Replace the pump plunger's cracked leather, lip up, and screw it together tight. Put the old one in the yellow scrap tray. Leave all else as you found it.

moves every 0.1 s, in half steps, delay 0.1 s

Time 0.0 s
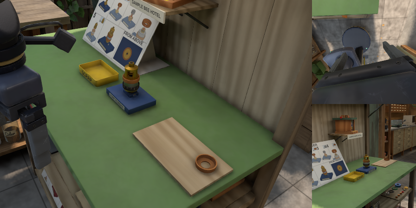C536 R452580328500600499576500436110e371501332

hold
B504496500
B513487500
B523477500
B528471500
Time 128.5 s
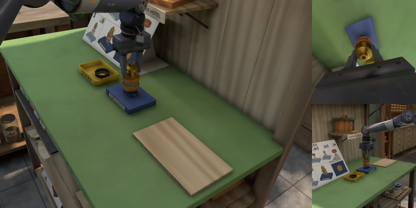C536 R487620457500600500418500443043e439536391

hold
hold
R499498498500492500500
R499498498500452500500
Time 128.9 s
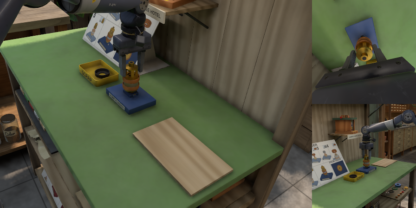C536 R487620457500600500418500442053e439536391

R499500498500410500500
R499500498500394500500
R499498498502390499500
R499498498502388499500
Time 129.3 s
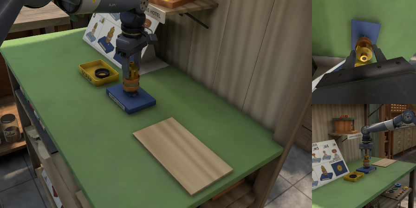C536 R487620457500600500470500405053e439536391

R499498498500388500500
R499498498500388500500
R499498498500388500500
R501498496502388499500
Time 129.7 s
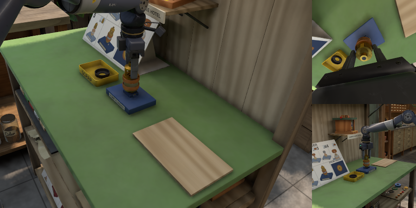C536 R487620457500600500552500414053e439536391

R501498497502388499500
R499498498500386500500
R499500498499388498500
R499500498499388498500
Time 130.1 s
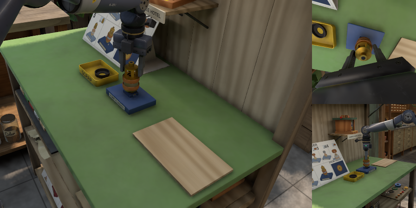C536 R487620457500600500598500482053e439536391

R499496498500388500500
R499498498500388500500
R499498498502388499500
R499498498502388499500
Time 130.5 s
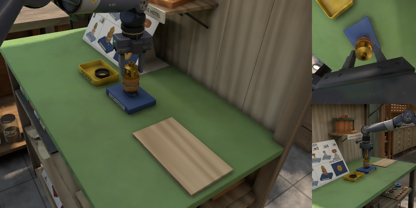C536 R487620457500600500579500561053e439536391

R499498496500396500460
R499500496500436500460
R499498498500476500460
R499498498500498500460
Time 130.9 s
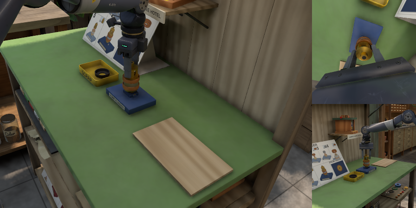C536 R487620457500600500530500596043e439536391

R499498498500508500490
R499498498500548500490
R499498498500590500490
R499498498500608500500
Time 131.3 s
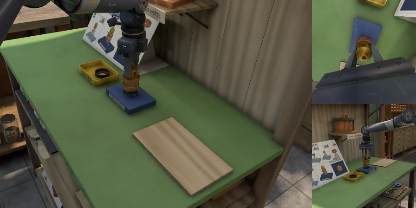C536 R487620457500600500552500586043e439536391

R499498498500612500500
R501498497500612500500
R501498497500612500500
R501498497501612502500
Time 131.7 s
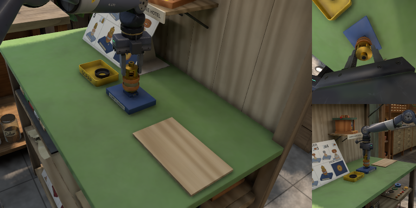C536 R487620457501600500598499519043e439536391

R501498497501612502500
R501498497501612502500
R501498497501612502500
R501498497501614502500
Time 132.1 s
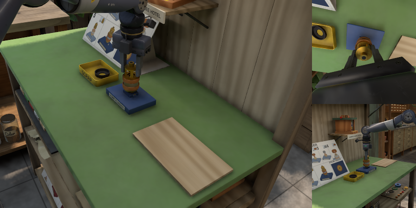C536 R487620457501600500586499448043e439536391

R501498497501612502500
R501498497501612502500
R503498497501612502500
R503498497500610500500
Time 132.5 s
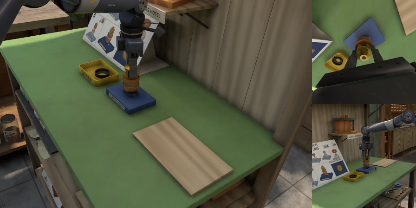C536 R486620457500600500507500400043e439536392

R503498497500612500500
R503498497500612500500
R503498497500606500500
R502498495500566500500
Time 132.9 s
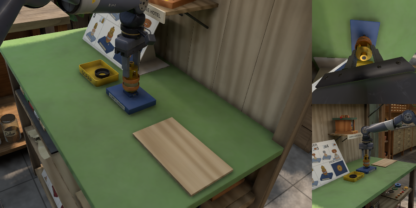C536 R486620457500600500438500421043e439536392

R502498495500524500500
hold
hold
R502498495500500500510
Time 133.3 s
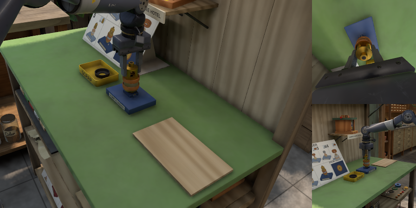C536 R487620457500600500418500443043e439536391

hold
hold
hold
R499498498500492500500
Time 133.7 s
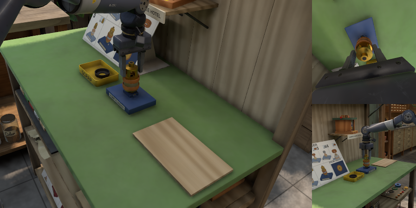C536 R487620457500600500418500443053e440536391

R499498498499452498500
R499498498499410498500
R499498498500392500500
R499498498500388500500
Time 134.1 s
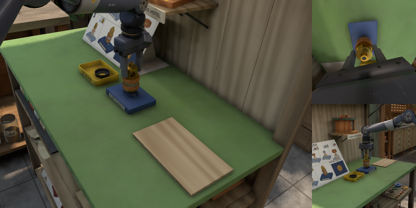C536 R487620457501600500451500413053e439536392

R499500498500388500500
R499498498500388500500
R499498498500388500500
R499498498500388500500
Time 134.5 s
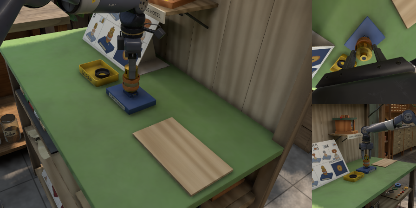C536 R487620457500600500533500406053e439536392

R499498498500388500500
R499498498500390500500
R499498496500390500500
R501498496500388500500
